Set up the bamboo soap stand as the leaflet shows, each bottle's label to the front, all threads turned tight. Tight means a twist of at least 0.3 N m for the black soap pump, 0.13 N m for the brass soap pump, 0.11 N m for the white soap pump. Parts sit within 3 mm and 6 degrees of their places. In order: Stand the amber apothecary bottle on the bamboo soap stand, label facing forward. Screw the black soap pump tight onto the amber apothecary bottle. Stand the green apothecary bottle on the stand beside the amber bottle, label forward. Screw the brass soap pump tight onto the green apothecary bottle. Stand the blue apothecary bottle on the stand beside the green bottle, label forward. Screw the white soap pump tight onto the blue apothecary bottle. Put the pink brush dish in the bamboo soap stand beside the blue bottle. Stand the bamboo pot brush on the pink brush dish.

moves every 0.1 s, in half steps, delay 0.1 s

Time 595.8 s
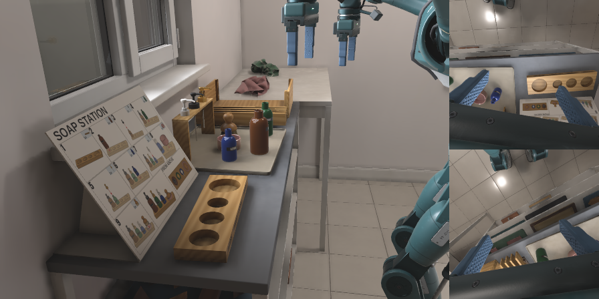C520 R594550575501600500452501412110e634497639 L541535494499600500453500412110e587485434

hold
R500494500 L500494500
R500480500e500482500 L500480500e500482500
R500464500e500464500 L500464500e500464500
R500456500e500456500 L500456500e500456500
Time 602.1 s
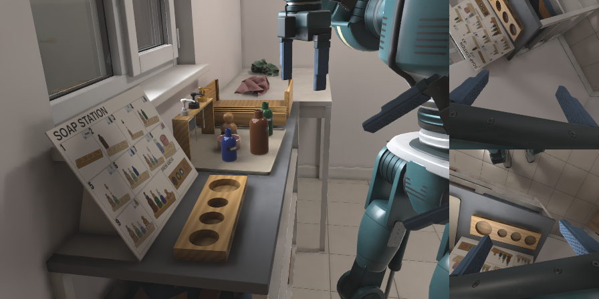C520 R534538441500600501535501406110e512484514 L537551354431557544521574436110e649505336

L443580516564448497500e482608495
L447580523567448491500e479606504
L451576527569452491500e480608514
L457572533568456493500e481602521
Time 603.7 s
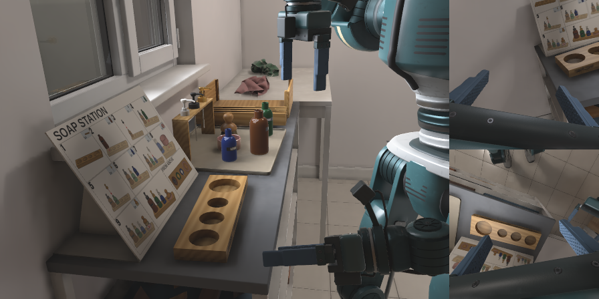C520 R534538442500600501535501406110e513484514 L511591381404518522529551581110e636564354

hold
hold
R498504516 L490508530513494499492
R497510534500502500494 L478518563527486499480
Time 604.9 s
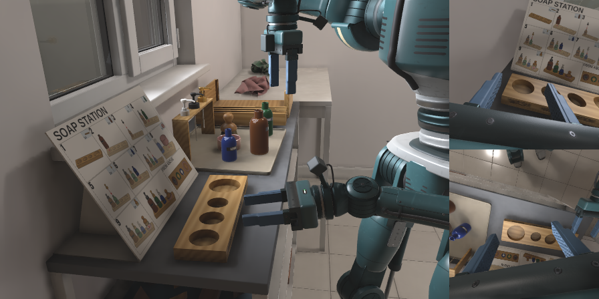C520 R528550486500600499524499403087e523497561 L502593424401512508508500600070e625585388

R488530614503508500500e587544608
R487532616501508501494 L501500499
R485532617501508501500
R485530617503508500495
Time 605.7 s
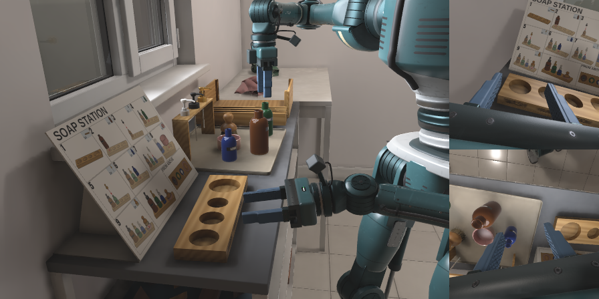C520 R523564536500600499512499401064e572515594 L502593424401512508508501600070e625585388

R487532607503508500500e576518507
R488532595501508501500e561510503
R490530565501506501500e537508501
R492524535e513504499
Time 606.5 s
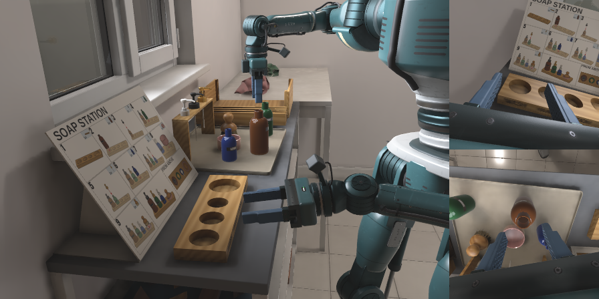C520 R520573558500600500507500400058e586518595 L502593425401512508508500600070e625586389

R500502500500500500497
R500512500
R501526501500500500493
R503544503
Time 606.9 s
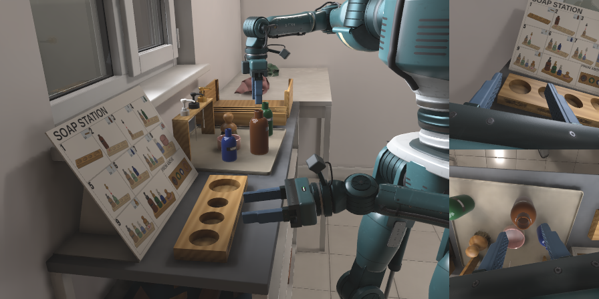C520 R520575558500600500507500400048e586518595 L502593424401512508508501600070e625586389

R504556501501500499500
R503548500
R501532501e496506499
R501516501e503506500
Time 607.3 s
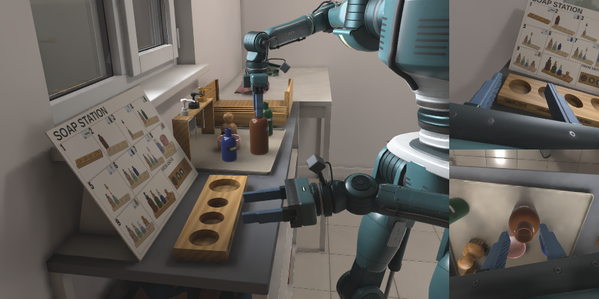C520 R521586558500600501507501400048e585517595 L502593424401512508508501600070e625586389

hold
hold
R500500500500500500460
R500500500500500500460
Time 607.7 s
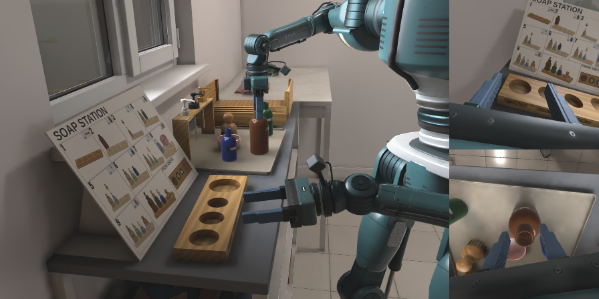C520 R521586558500600501507501400043e585517595 L502593424401512508508501600070e625586389

R500500500500500500460
R500500500500500500466
hold
hold
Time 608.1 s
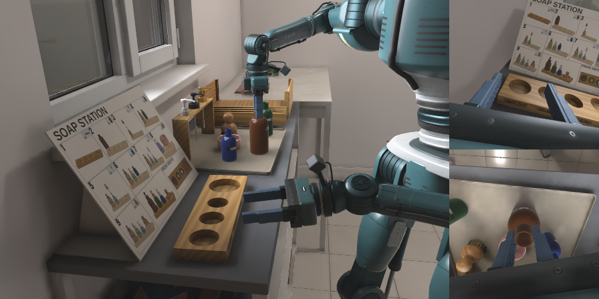C520 R521586558500600501507501400027e585517595 L502593425401512508508500600070e625586389

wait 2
R500484497
R496466490
R487454460500502500500
R477454425 L500500500
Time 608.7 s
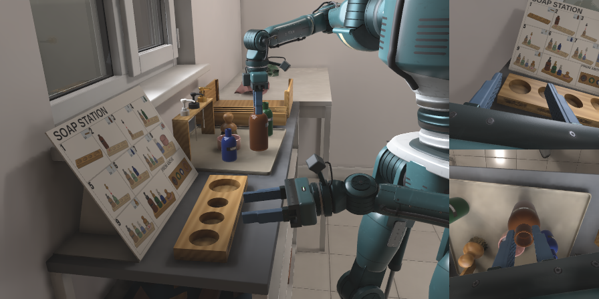C520 R520580554500600500506500400027e583517595 L502593425401512508508501600070e625586389

R468470398
R464488385497502500500
R464494379
R464496379
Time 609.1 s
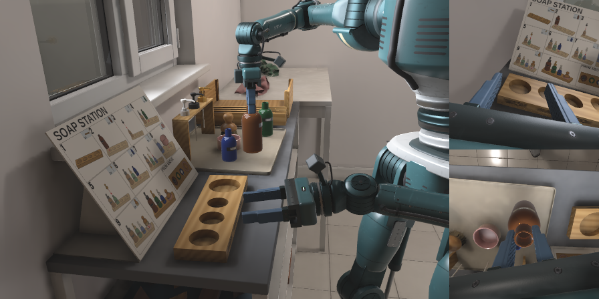C520 R512576530501600500505500400027e558512590 L502593425401512508508501600070e625586389

R463496378
R464496379499502501500e381472420 Le501500499
R464496382e394470410
R463494380499502501500
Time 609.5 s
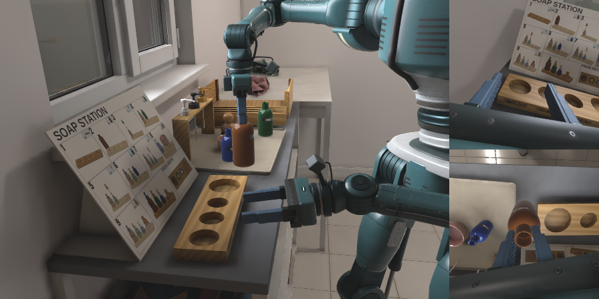C520 R504575504500600501504501400027e531506573 L502593425401512508508501600070e625586389

R464496379
R464496379500502500500
R463494380
R461496379499502501500
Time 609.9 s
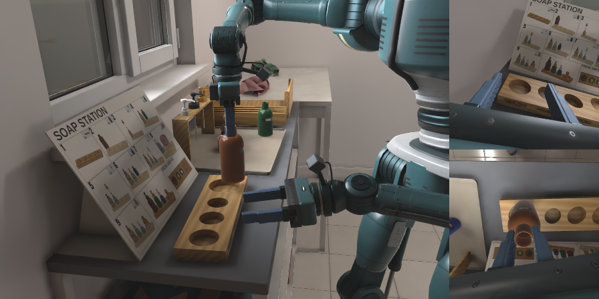C520 R497574477501600501502501400027e515505548 L502593425401512508508501600070e625586389

R461496379e463498383
R461496382499502501500e474500384
R461494379e484506379
R463496383499502501500e495508383
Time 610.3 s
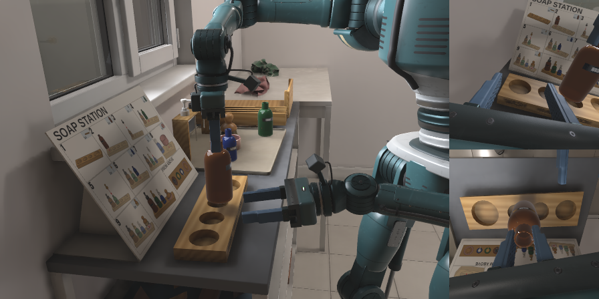C520 R489574450501600501501501400027e508505521 L502593425401512508508501600070e625585389

R464498388
R467500399
R476508429
R484514463500502503500
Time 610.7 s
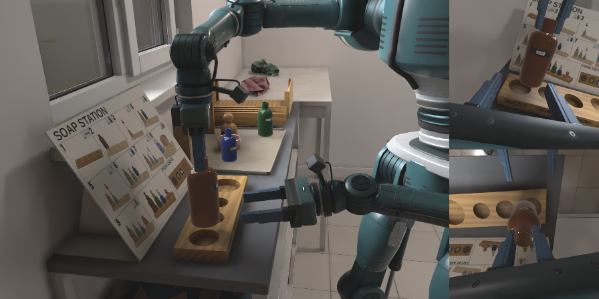C520 R483575428501600500500500400027e510509497 L502593424401512508508500600070e626585389

R489510488
hold
hold
hold
hold
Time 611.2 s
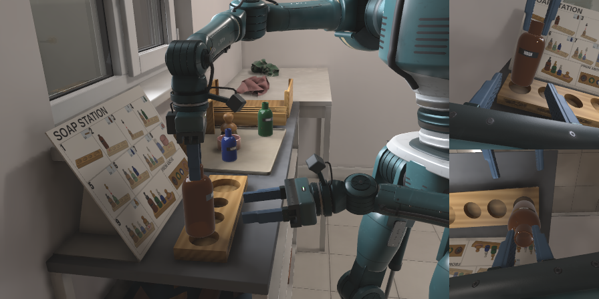C520 R481576427500600500499500400027e511510495 L502593425401512508508500600070e626585389

hold
hold
R499498501
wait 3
R507508499500492500500 L490502501
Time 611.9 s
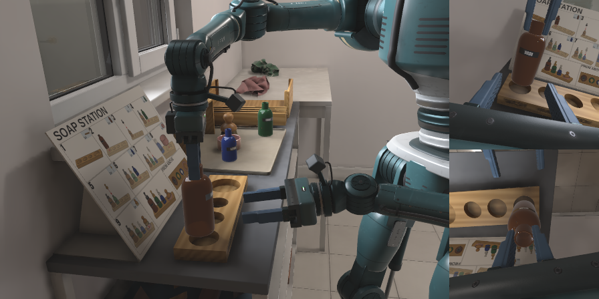C520 R481576427500600500499500400027e511510495 L502593425401512508508501600070e625585389

R513518499500486500500 L476504504
R510528499500488500500 L459508506
R504534499500494500500 L446510507503502500500
R503532500 L445510506
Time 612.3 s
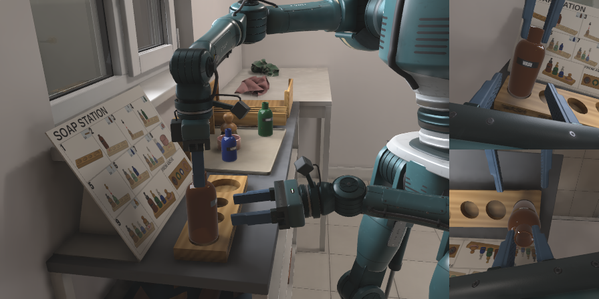C520 R483582427500600500507500400027e511513495 L494595426401512509509500600070e618586392

R501524501500498500500 L449510505
R500512500 L453508503
L457506505
L465504504
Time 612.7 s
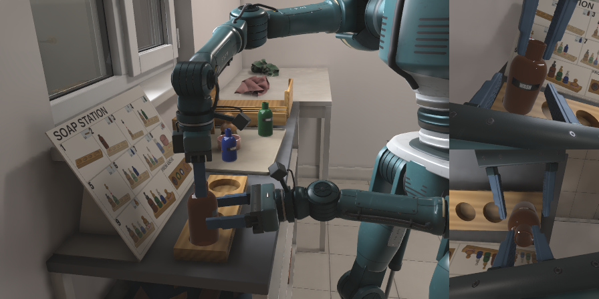C520 R483585427500600500508500400027e511514495 L483597427401512509509499600070e609585396

L473504501
L486502500
hold
hold
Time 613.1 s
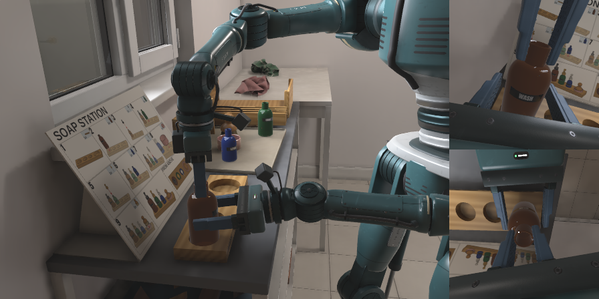C520 R483585427500600500508500400027e511514495 L479597427401512509509499600070e605585398

R500502500500500500523
hold
hold
hold
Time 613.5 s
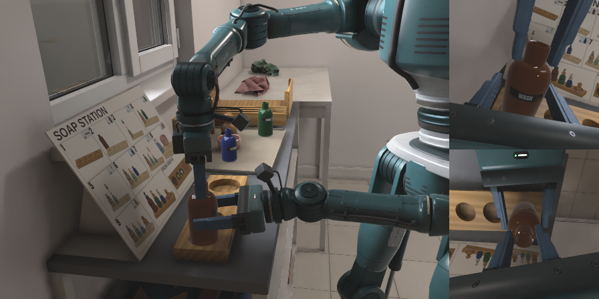C520 R483585427500600500508500400045e511515495 L479597427401512509509499600070e605585398

hold
hold
R500498500 L500500500500500500460
R501484501 L500500500500500500460
R500466508 L500500500500500500460
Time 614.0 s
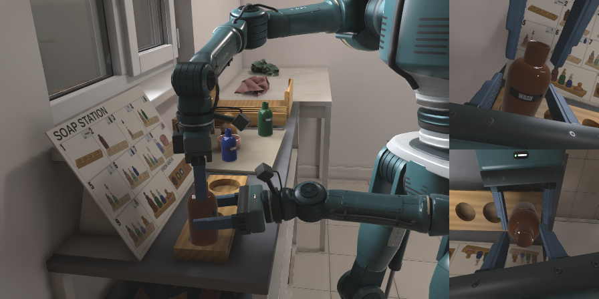C520 R483584427500600500508500400050e511514495 L479597427401512509509499600061e605585398

R495450538500502500500 L500500500499500499460
R492446572499506499500 L500502500499500499490
R490462604499508499500 L500502500500500500490
R489482621500506500503 L500502500500500500490
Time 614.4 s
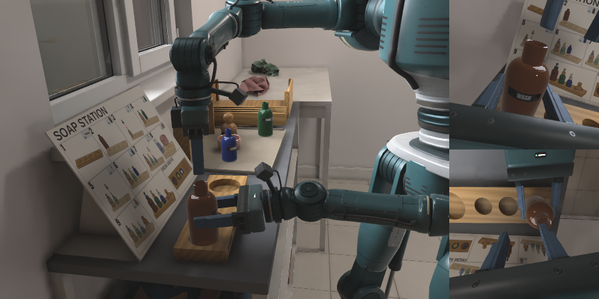C520 R482574441500600500504500400050e508507511 L479597427401512509509500600058e605585397

R488490626500506500500
R489492627501508499500e513484615
R489494630501508499500
R488494628501508499500
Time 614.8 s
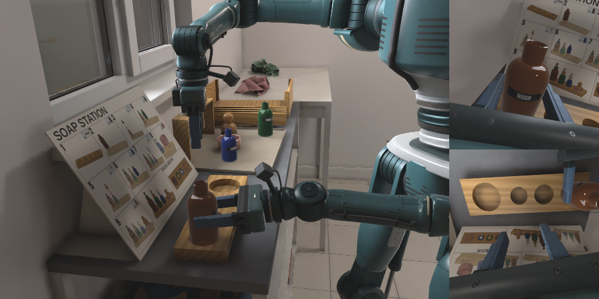C520 R479572469500600499499499400053e511504537 L479597427401512509509500600058e605585397

R486492630501508499500
R488492628501508499500
R489492627501508499500
R488492626501508499503e549496577
